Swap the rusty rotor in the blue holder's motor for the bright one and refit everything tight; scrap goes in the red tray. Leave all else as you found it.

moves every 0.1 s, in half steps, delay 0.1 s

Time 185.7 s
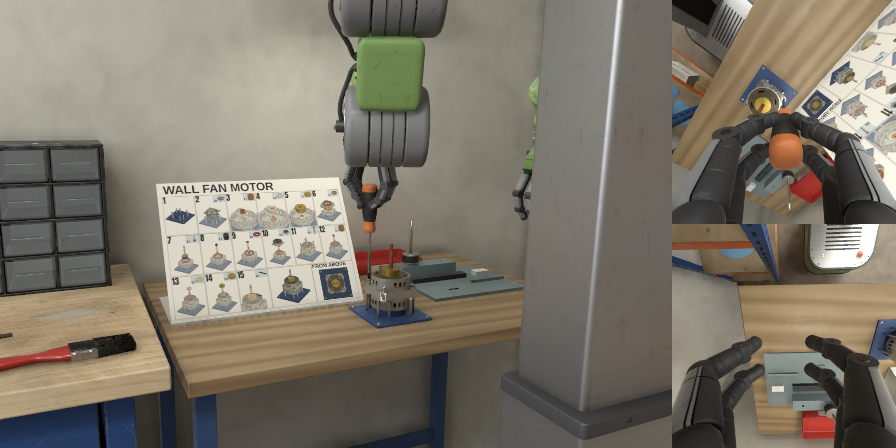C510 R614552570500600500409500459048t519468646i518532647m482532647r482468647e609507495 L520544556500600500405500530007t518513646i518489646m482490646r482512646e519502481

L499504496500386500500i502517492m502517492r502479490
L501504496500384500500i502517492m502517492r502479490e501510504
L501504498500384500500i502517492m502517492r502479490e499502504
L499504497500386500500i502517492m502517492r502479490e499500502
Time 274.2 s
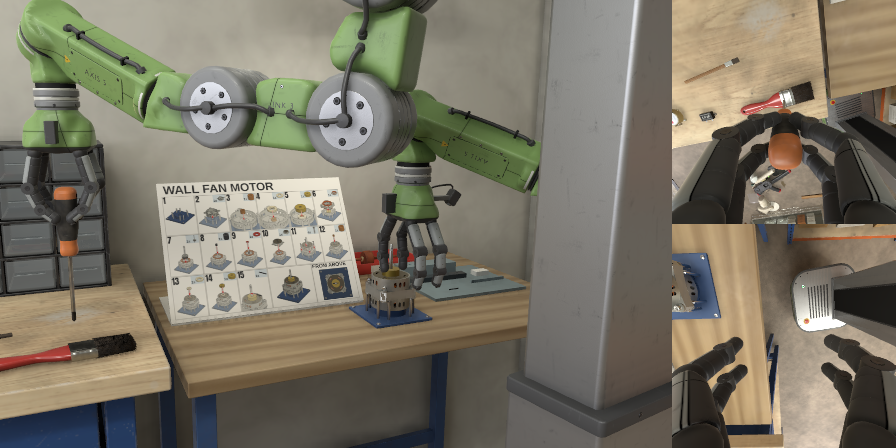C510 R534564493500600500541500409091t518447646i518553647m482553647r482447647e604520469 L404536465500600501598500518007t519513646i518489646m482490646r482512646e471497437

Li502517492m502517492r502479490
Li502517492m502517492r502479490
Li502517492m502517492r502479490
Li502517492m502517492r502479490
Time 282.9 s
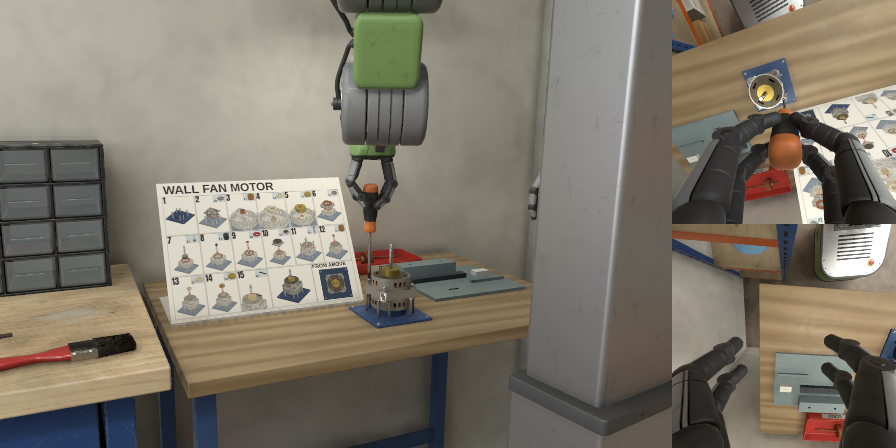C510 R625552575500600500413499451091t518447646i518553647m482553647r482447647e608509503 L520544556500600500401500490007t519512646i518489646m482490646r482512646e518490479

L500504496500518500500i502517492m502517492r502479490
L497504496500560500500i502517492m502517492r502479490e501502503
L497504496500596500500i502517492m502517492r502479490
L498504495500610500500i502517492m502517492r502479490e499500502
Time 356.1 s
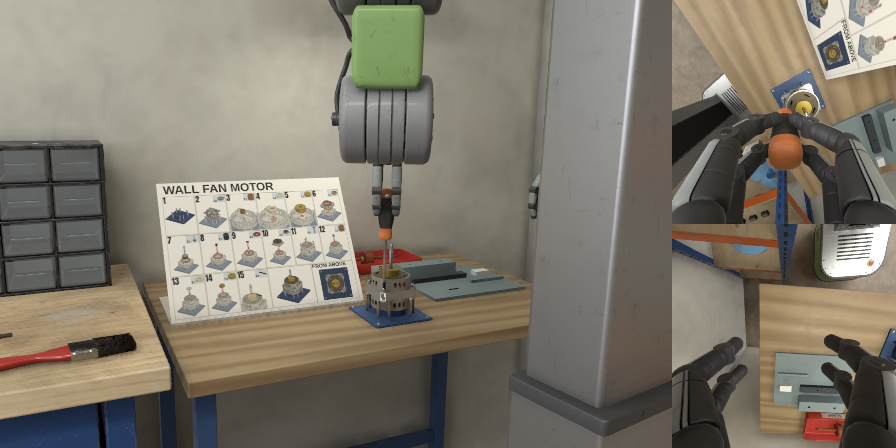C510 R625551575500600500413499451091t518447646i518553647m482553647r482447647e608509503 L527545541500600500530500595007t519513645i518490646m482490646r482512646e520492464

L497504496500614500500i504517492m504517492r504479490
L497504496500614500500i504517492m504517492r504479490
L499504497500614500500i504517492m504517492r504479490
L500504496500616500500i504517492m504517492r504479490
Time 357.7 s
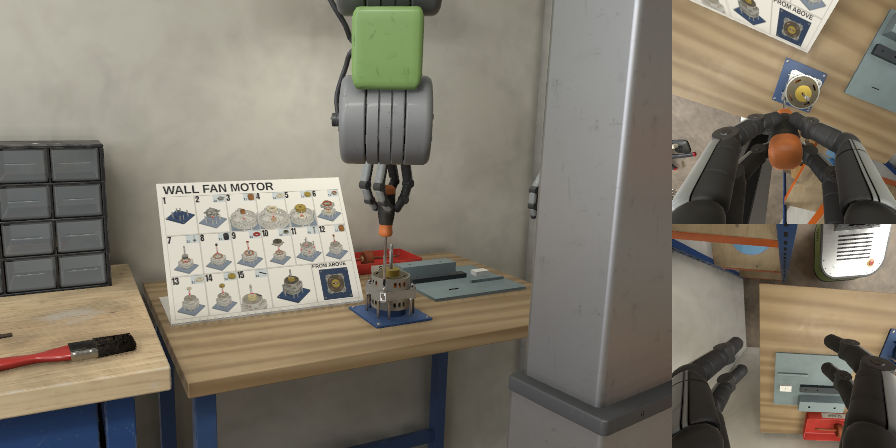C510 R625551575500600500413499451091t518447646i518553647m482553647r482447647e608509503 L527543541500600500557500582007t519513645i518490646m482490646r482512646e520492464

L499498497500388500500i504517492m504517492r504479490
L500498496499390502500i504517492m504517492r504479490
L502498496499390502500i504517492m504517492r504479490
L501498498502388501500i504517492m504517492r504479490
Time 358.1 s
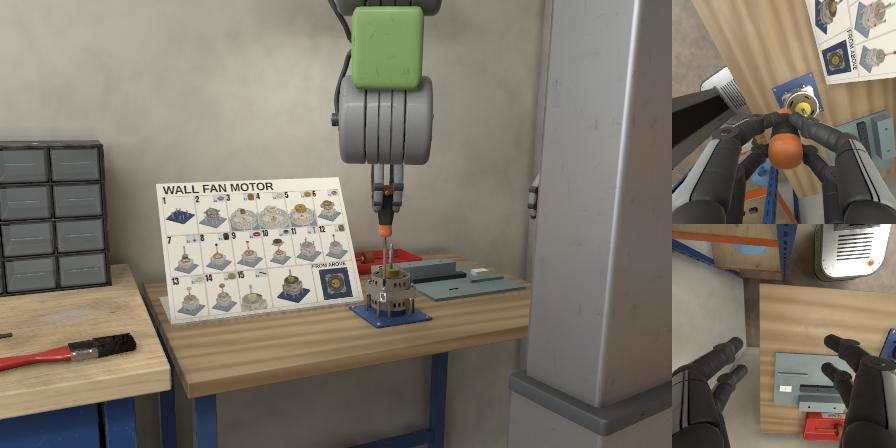C510 R625551575500600500413500451091t518447646i518553647m482553647r482447647e608509503 L527543541500600499479501598007t519513645i518490646m482490646r482512646e520497466

L499498497502388501500i504517492m504517492r504479490
L499500497500388500500i504517492m504517492r504479490
L499498497500388500500i504517492m504517492r504479490
Re501498503 L499498497500388500500i504517492m504517492r504479490e501512507
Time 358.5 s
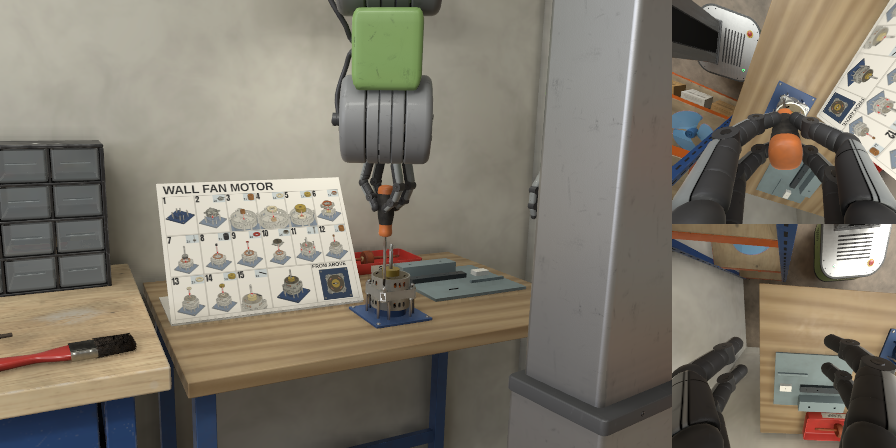C510 R625551575500600500413499451091t518447646i518553647m482553647r482447647e608509503 L527543541500600500413500550007t519513645i518490646m482490646r482512646e521502467

L499498497500390500500i504517492m504517492r504479490e501502503
L499498497500388500500i504517492m504517492r504479490
L499498497500388500500i504517492m504517492r504479490e500502504
L499498497500388500500i504517492m504517492r504479490e499496502
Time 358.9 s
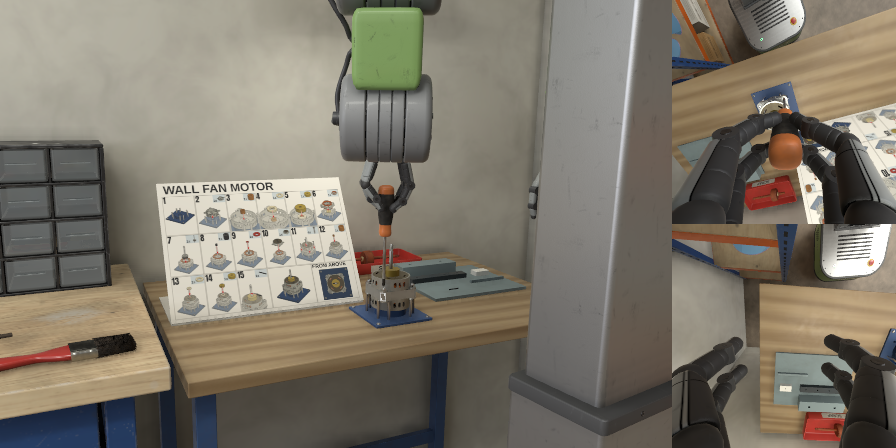C510 R625551575500600500413499451091t518447646i518553647m482553647r482447647e607509503 L527543541500600500405500470007t519513645i518490646m482490646r482512646e521503467

Re501506503 L499498497500388500500i504517492m504517492r504479490e500494500
L500500496500388500500i504517492m504517492r504479490e500498500
L499500497500398500500i504517492m504517492r504479490
L499502497500414500500i504517492m504517492r504479490e499506502
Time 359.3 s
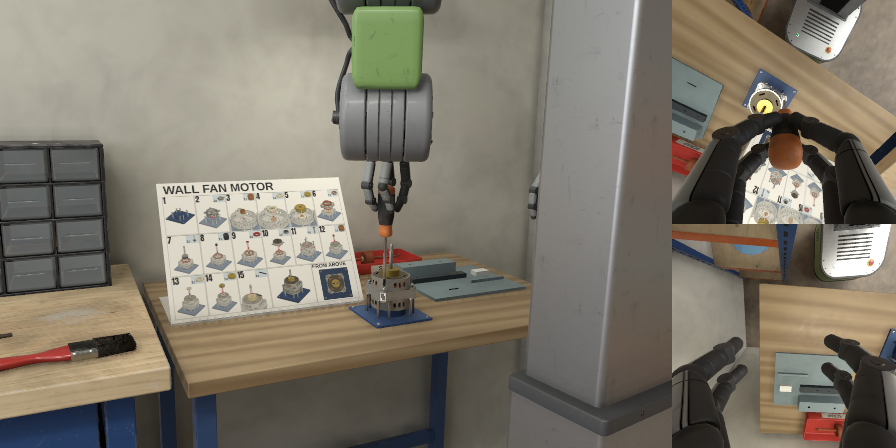C510 R625551575500600500413500451091t518447646i518553647m482553647r482447647e608509503 L527543541500600499455499411007t519513645i518490646m482490646r482512646e521503467

L497508496503444499500i504517492m504517492r504479490
L497512496502476501500i504517492m504517492r504479490
L500510496500516500500i504517492m504517492r504479490
L502504496500552500500i504517492m504517492r504479490
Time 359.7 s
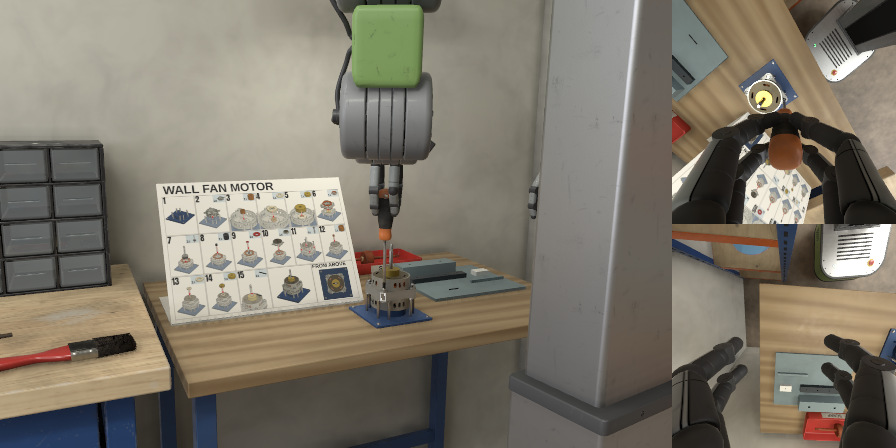C510 R625551575500600500413500451091t518447646i518553647m482553647r482447647e608509503 L527545541500600500474500403007t519513645i518490646m482490646r482512646e520504467

L500504496500550500500i504517492m504517492r504479490
Li504517492m504517492r504479490
L497504496498508499500i504517492m504517492r504479490
Li504517492m504517492r504479490
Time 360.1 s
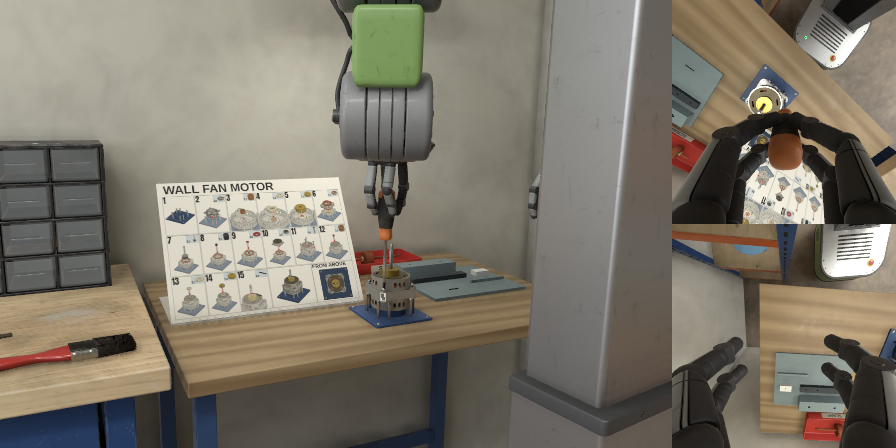C510 R625551575500600500413500451091t518447646i518553647m482553647r482447647e608509503 L527545541500600500454500411007t519513645i518490646m482490645r482512646e520503467

Li504517492m504517492r504479490
L500504496i504517492m504517492r504479490
L500504496500530500500i504517492m504517492r504479490
L500504496500572500500i504517492m504517492r504479490
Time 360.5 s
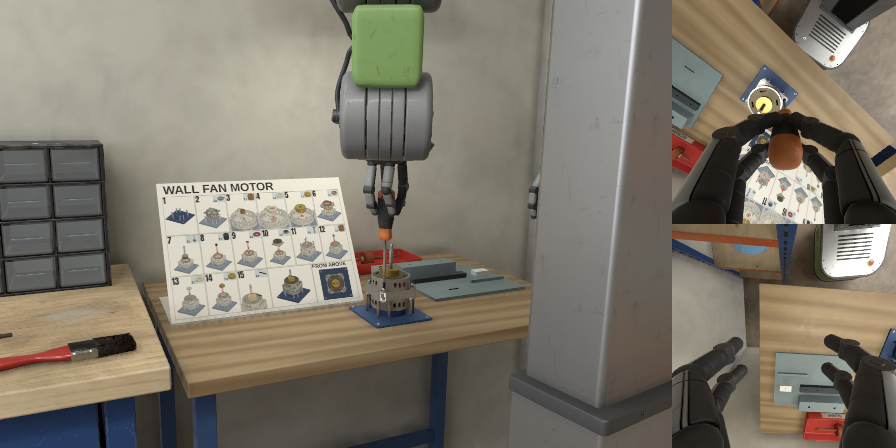C510 R625551575500600500413499451091t518447646i518553647m482553647r482447647e608509503 L527545541500600500447500415007t519513645i518490646m482490645r482512646e520503467

L498504495500600500500i504517492m504517492r504479490e499480493
L500504496500610500500i504517492m504517491r504479489
L500504496500614500500i504517492m504517491r504479489
L500504496500614500500i504517492m504517492r504479490
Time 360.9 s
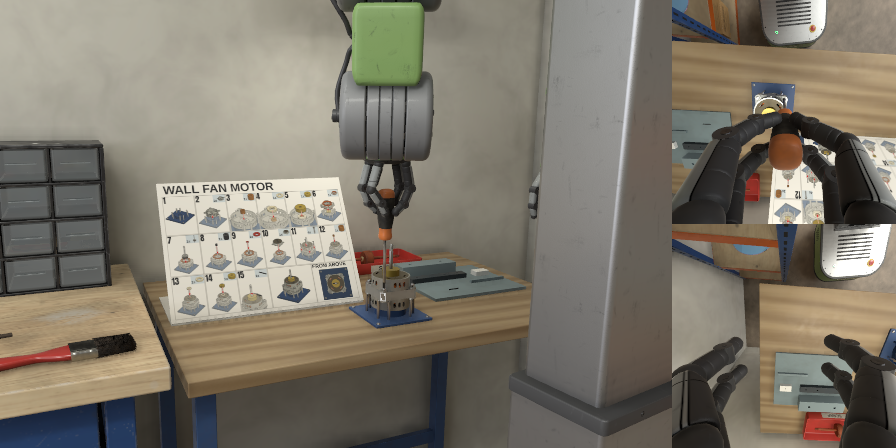C510 R625551575500600500413499451091t518447646i518553647m482553647r482447647e608509503 L527545541500600500403500476007t519513645i518490646m482490645r482512645e520499466

L498504495500614500500i504517492m504517492r504479490
L498504495500614500500i504517492m504517492r504479490
L498504495500616500500i504517492m504517492r504479490e500476496
L500504496500616500500i504517492m504517492r504479490
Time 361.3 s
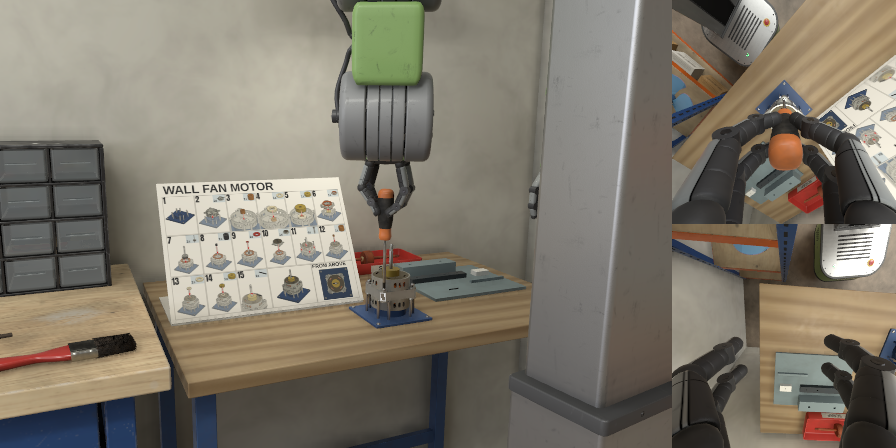C510 R625551575500600500413499451091t518447646i518553647m482553647r482447647e608509503 L527545541500600500417500555007t519513645i518490645m482490645r482512645e520495465

L500504496500614500500i504517492m504517492r504479490
L498504495500614500500i504517492m504517492r504479490e500494500
L498504495500600500500i504517492m504517492r504479490
L498504495500578500500i504517492m504517492r504479490e499504502
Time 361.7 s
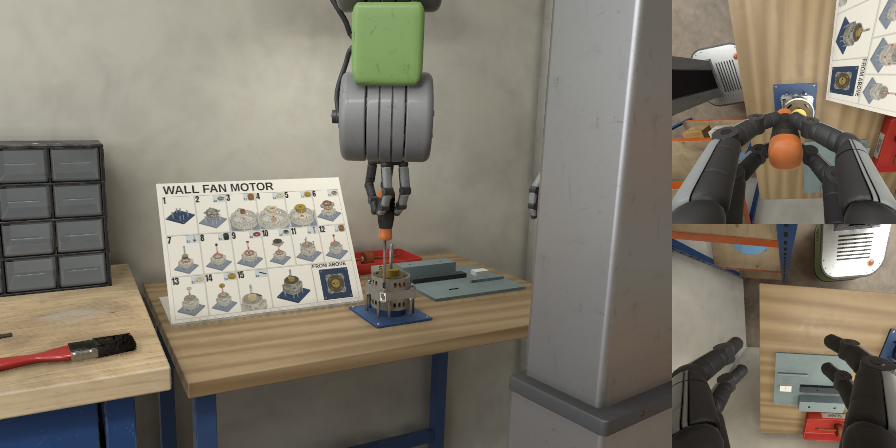C510 R625551575500600500413499451091t518447646i518553647m482553647r482447647e608509503 L527545541500600500481500598007t519513645i518490645m482490645r482512645e520492464

L500504496500566500500i504517492m504517492r504479490
L500502496500564500500i504517492m504517492r504479490
L498502495500562500500i504517492m504517492r504479490
L497504496500562500500i504517492m504517492r504479490
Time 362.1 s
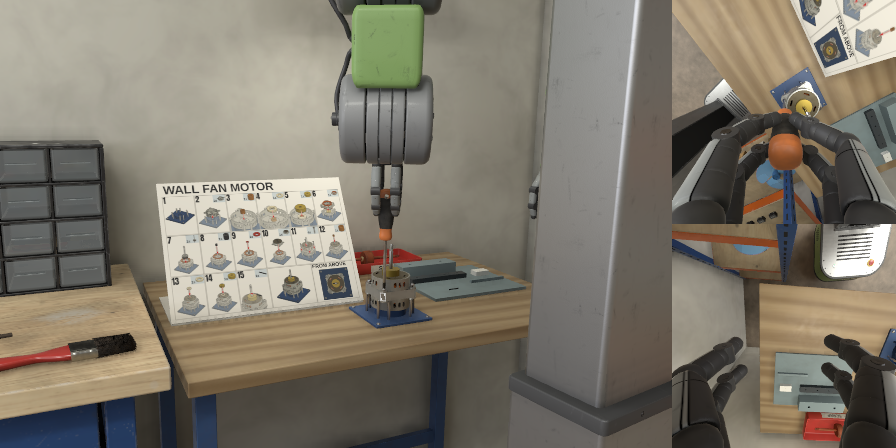C510 R625551575500600500413499451091t518447646i518553647m482553647r482447647e608509503 L527545541500600500527500596007t519513645i518490646m482490645r482512645e520491464

L499504497498562499500i504517492m504517492r504479490
L500502496498562499500i504517492m504517492r504479490
L498502495500546500500i504517492m504517492r504479490
Li504517492m504517492r504479490
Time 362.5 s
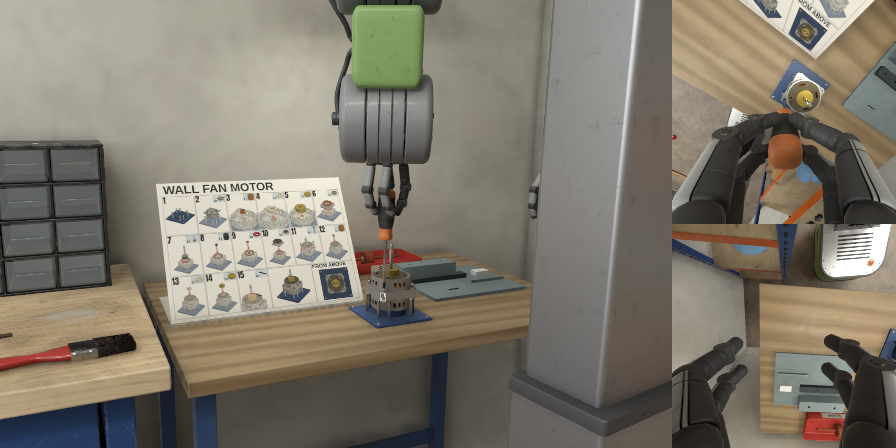C510 R625551575500600500413499451091t518447646i518553647m482553647r482447647e608509503 L527545541500600500563500578007t519512645i518490646m482490645r482512645e520489464

Li504517492m504517492r504479490
Li504517492m504517492r504479490
R499502497 L499506497500502500500i504517492m504517492r504479490
L499506497500520500500i504517492m504517492r504479490e500510504
L500506496500544500500i504517492m504517492r504479490
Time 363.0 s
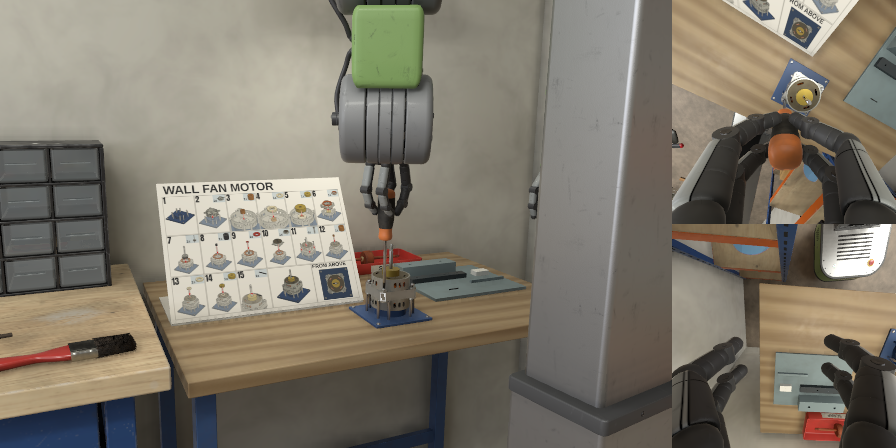C510 R625552575500600500413499451091t518447646i518553647m482553647r482447647e608510503 L527545541500600500565500576007t519512645i518490645m482490645r482512645e520490464

R499498497 L500506496498558499500i504517492m504517492r504479490
L499506497498560499500i504517492m504517492r504479490
L497506496500562500500i504517492m504517492r504479490
L497506496500562500500i504517492m504517492r504479490
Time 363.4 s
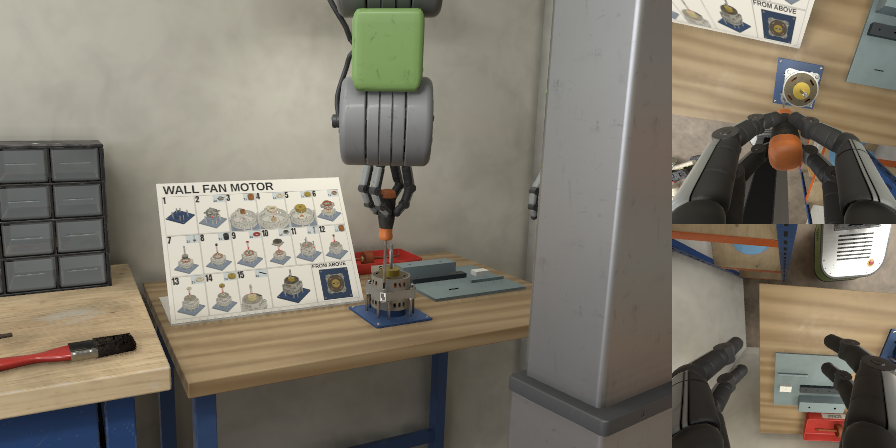C510 R625552575500600500413499451091t518447646i518553647m482553647r482447647e608510503 L527545541500600500590500544007t519512645i518489645m482490645r482512645e520488464

L498506495500546500500i504517492m504517492r504479490
Li504518492m504516492r504479490e501542507
Li504518492m504516492r504479490
Li504518492m504516493r504479490e502546510
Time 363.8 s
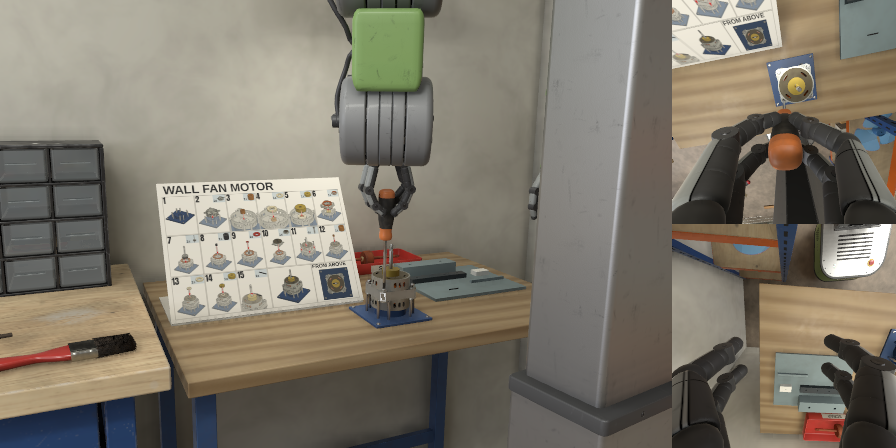C510 R625552575500600500413499451091t518447646i518553647m482553647r482447647e608510503 L527545541500600501598500520007t519512645i518489646m482490645r482512645e520487463

Li504518492m504516493r504479490
Li504518492m504516493r504479490
Li504518492m504516493r504479490
L500506496498512499500i504518492m504516493r504479490
Re499498502 L500508496498524499500i504518492m504516493r504479490e500512504
Re500496500 L499508497500532500500i504518492m504516493r504478490e501518503
Re500496500 L498508495499532502500t498491497i504518492m504516493r504478490e501518503
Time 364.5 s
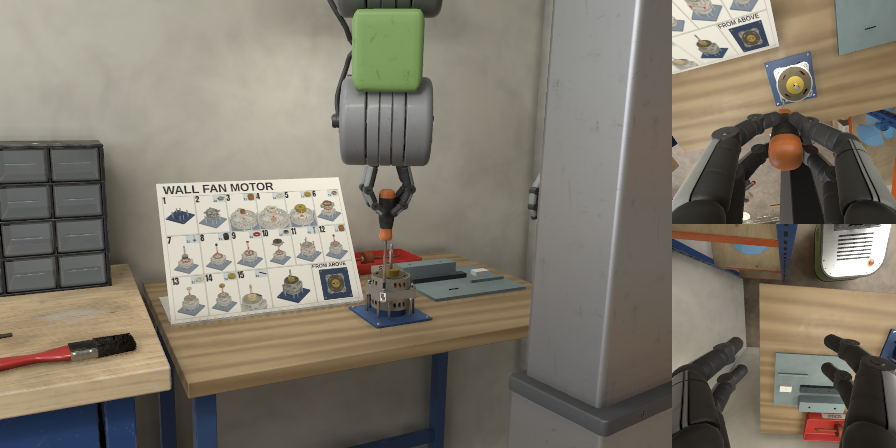C510 R625552575500600500413500451091t518447646i518553647m482553647r482447647e608510503 L527545541500600500599500510007t519512645i518489646m482490645r482512645e520489464

Re500496500 L498508495499524502500i504518492m504516493r504478490e501512503
Li504518492m504516493r504478490
Li504518491m504516492r504478489
Li504518491m504517492r504478489
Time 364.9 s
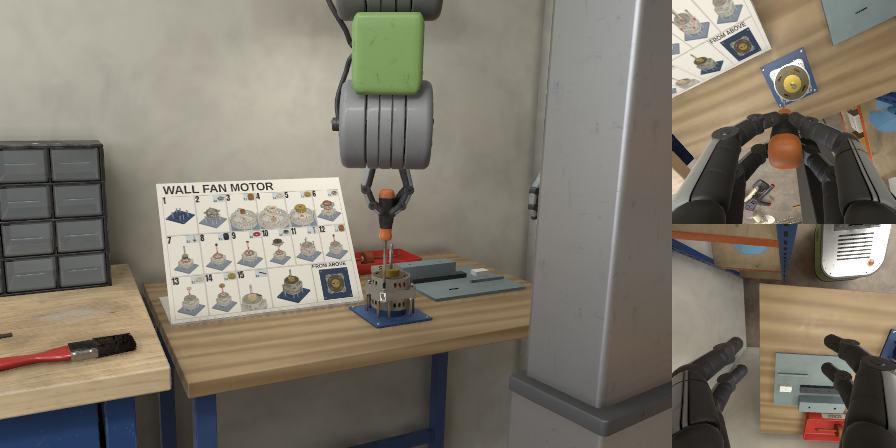C510 R625552575500600500413500451091t518447646i518553647m482553647r482447647e607509503 L527545541500600500600500497007t519512646i518489646m482490645r482512645e520490464

Li504518491m504517492r504478489
L498506495498494499500i504518492m504516493r504479490
L498504495498482499500i504518492m504516493r504479490
L500502496500482500500i504518491m504517492r504479489
L500500496i504518492m504517492r504479490
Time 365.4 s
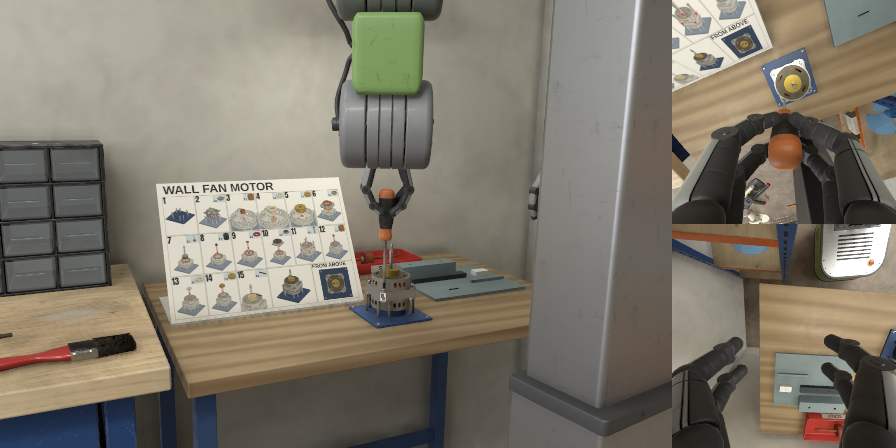C510 R625552575500600500413499451091t518447646i518553647m482553647r482447647e607509503 L527545541500600500600500506007t519512646i518489645m482490645r482512645e520490464

L500496496i504518492m504517492r504479490
L500490496500500500500i504518492m504517492r504479490
L499486497500470500500i504518492m504517492r504479490
L499486497500428500500i504518492m504517492r504479490
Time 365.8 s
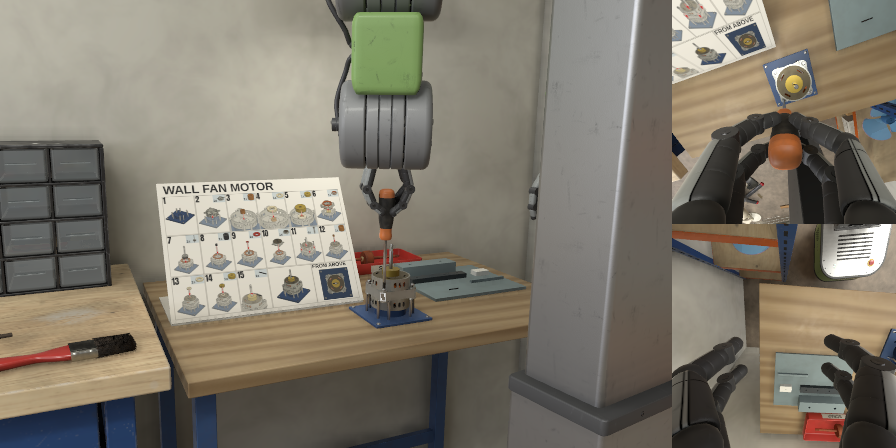C510 R625552575500600500413499451091t518447646i518553647m482553647r482447647e607509503 L527544541500600500599500510007t519512646i518489646m482490645r482512645e520490464

L499484497500402500500i504518492m504517492r504479490
L500480496500396500500i504518492m504517492r504479490
L500478496500396500500i504518492m504517492r504479490
L502480496500396500500i504518492m504517492r504479490
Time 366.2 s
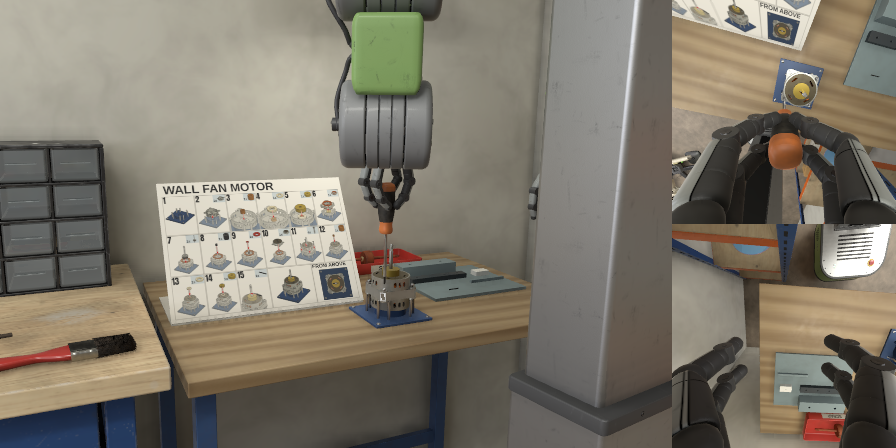C510 R625552575500600500413499451091t518447646i518553647m482553647r482447647e607509503 L527541541500600500569500572007t518513646i518489646m482490645r482512645e520493465

L505486498500396500500i504518491m504517492r504479490
L511492501499396502500i504518491m504517492r504479490
L514496503497396501500i504518491m504517492r504479490
L517496506500396500500i504518492m504517492r504479490
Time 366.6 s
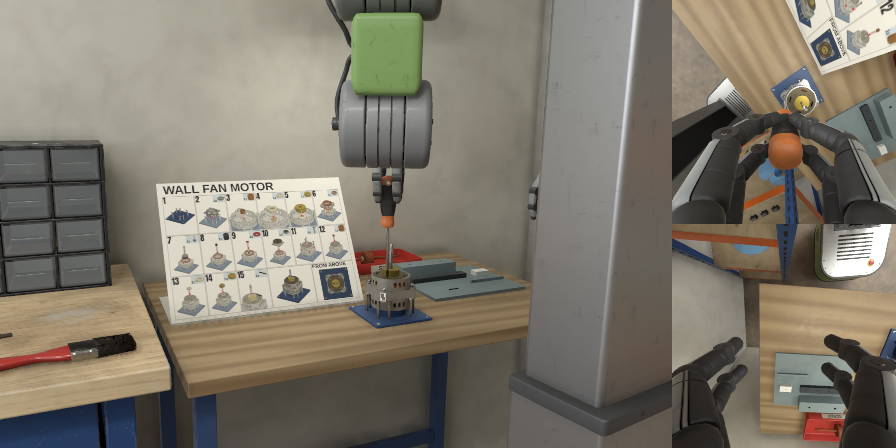C510 R625552575500600500413500451091t518447646i518553647m482553647r482447647e607509503 L529538541499600500499500600007t518513646i518489646m482490645r482512645e521496467

Re501498503 L520498506500396500500i504518492m504517492r504479490e509512514
L521498506500396500500i504518492m504517492r504479490
L523500507500396500500i504518491m504517492r504479490e512500513
Re499512502 L523498507502396501500t499490496i504518491m504517492r504479490e511496510
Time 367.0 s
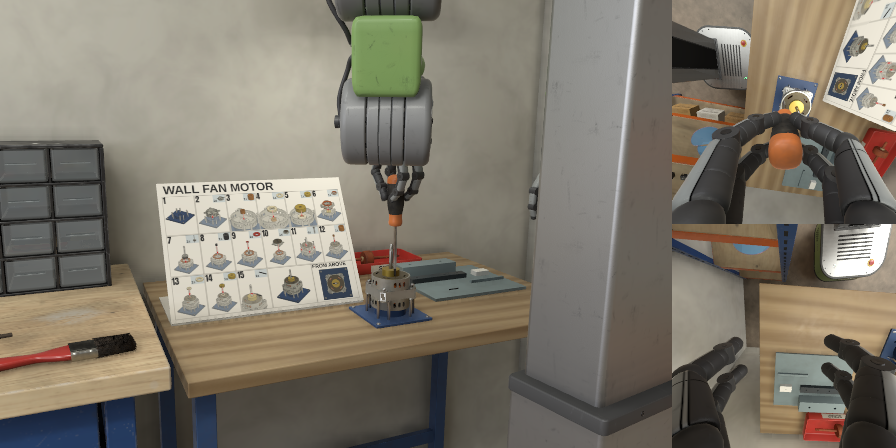C510 R625552575500600500413500451091t518447646i518553647m482553647r482447647e607509503 L533538543500600499429500571007t518513646i518489646m482490645r482512645e524497470

L524498506502396501500i504518491m504517492r504479490e512498511
Re500502504 L523498507501396498500i504518491m504517492r504479490e511502514
Re501496503 L521498506501396498500i504518491m504517492r504479490e510502516
Re501494503 L520498506500396500500i504518491m504517492r504479490e511500514
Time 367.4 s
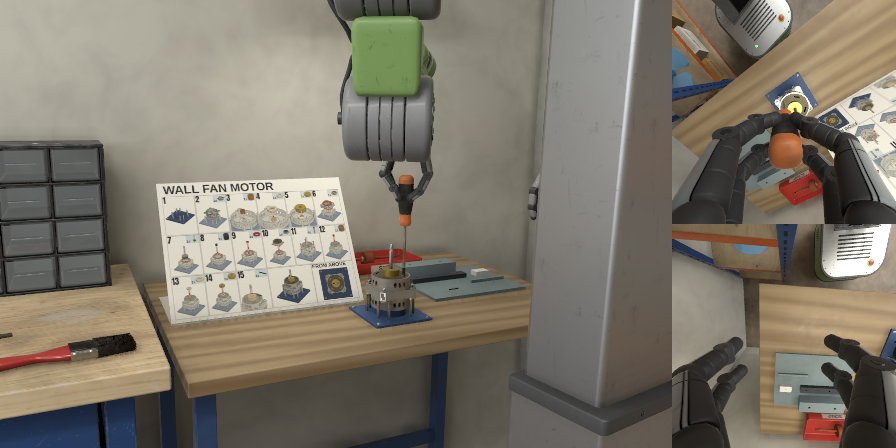C510 R625552575500600500413500451091t518447646i518553647m482553647r482447647e607509503 L539538546500600500400500502007t519512646i518489646m482490645r482512645e526497473

L516498504500394500500i504518491m504517492r504479490
L513500502500394500500i504518491m504517492r504479490e508504511
Re501498503 L509502500501396498500i504518491m504517492r504479490e505504507
Re501496503 L504506500502396501500i504518491m504517492r504479490e503506504
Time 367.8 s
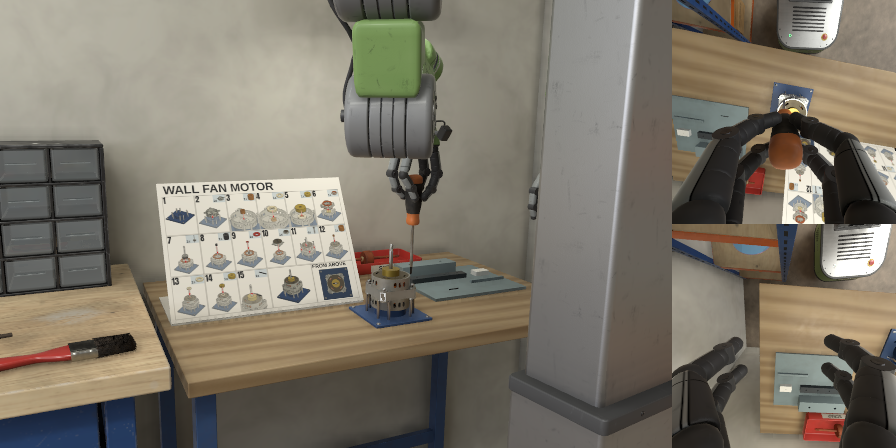C510 R625552575500600500413500451091t518447646i518553647m482553647r482447647e607508503 L542539547500600499428499431007t519512646i518489646m482490645r482512645e527498475

L501508498502396501500i504518491m504517492r504479490
L499510497500396500500i504518491m504517492r504479490e501512503
L497510496501396498500i504518491m504517492r504479490
L497506496500396500500i504518491m504517492r504479490
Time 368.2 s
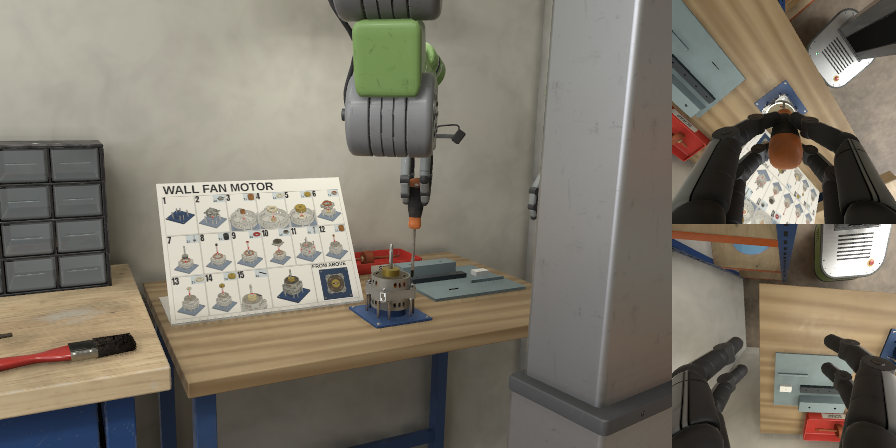C510 R625552575500600500413499451091t518447646i518553647m482553647r482447647e607508502 L542541547500600500496500400007t519512646i518489646m482490645r482512645e528501475

L498504495500426500500i504518491m504517492r504479490
L499498497502468501500i504518491m504517492r504479490
Li504518491m504517492r504479490
L500498496500500500500i504518491m504516492r504479490
